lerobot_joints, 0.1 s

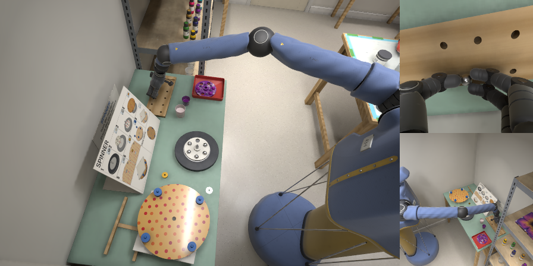R joints 91 13 -124 39 -55 18 35, 1130 -249 22, 26 -1 -97, 0 100 -1, 13, tips 0 -21 158, 15 15 159, -15 14 159. Torso joints 699. Base. Camera 599 550 1114, 14 -50 -85, -93 -37 6
{"j1.pos": 90.9, "j2.pos": 13.0, "j3.pos": -124.0, "j4.pos": 38.5, "j5.pos": -54.7, "j6.pos": 17.6, "j7.pos": 35.2, "grip.pos": 8, "thumb_x.pos": 0.0, "thumb_y.pos": -20.8, "thumb_z.pos": 158.1, "index_x.pos": 15.2, "index_y.pos": 15.3, "index_z.pos": 159.0, "middle_x.pos": -15.2, "middle_y.pos": 13.6, "middle_z.pos": 159.1, "t1.pos": 699.1, "forward.pos": 0.0, "left.pos": 0.0, "turn_left.pos": 0.0}

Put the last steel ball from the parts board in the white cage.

{"j1.pos": 90.9, "j2.pos": 13.1, "j3.pos": -123.9, "j4.pos": 38.7, "j5.pos": -54.6, "j6.pos": 17.5, "j7.pos": 35.2, "grip.pos": 0, "thumb_x.pos": 0.0, "thumb_y.pos": -14.4, "thumb_z.pos": 154.7, "index_x.pos": 15.2, "index_y.pos": 10.3, "index_z.pos": 157.2, "middle_x.pos": -15.2, "middle_y.pos": 9.6, "middle_z.pos": 156.8, "t1.pos": 699.1, "forward.pos": 0.0, "left.pos": 0.0, "turn_left.pos": 0.0}
